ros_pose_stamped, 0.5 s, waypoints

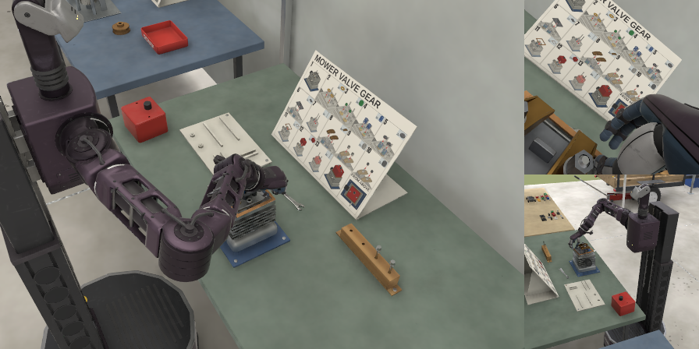R 437 -252 150, 15 10 -98, 99 5 16, 15, tips 13 27 103, 20 54 106, 5 54 105, -9 34 52, -18 33 47. Base. Camera -36 -1000 1080, 37 61 -70, 86 -51 1
pose: {position: {x: 0.4371, y: -0.2524, z: 0.1500}, orientation: {x: 0.683, y: 0.724, z: 0.090, w: 0.020}}
gripper: {position: 0.0147}
thumb: {thumb_x: 0.0129, thumb_y: 0.0269, thumb_z: 0.1033}
index: {index_x: 0.0203, index_y: 0.0542, index_z: 0.1056}
middle: {middle_x: 0.0051, middle_y: 0.0542, middle_z: 0.1054}
ring: {ring_x: -0.0086, ring_y: 0.0335, ring_z: 0.0523}
little: {little_x: -0.0182, little_y: 0.0331, little_z: 0.0473}
base: {forward: 0.0000, left: 0.0000, turn_left: 0.000}

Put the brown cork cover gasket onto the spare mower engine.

pose: {position: {x: 0.4483, y: -0.2635, z: 0.1540}, orientation: {x: 0.702, y: 0.712, z: 0.025, w: 0.005}}
gripper: {position: 0.0203}
thumb: {thumb_x: 0.0130, thumb_y: 0.0234, thumb_z: 0.1051}
index: {index_x: 0.0204, index_y: 0.0541, index_z: 0.1057}
middle: {middle_x: 0.0057, middle_y: 0.0541, middle_z: 0.1048}
ring: {ring_x: -0.0086, ring_y: 0.0333, ring_z: 0.0548}
little: {little_x: -0.0182, little_y: 0.0331, little_z: 0.0483}
base: {forward: 0.0001, left: 0.0000, turn_left: 0.000}
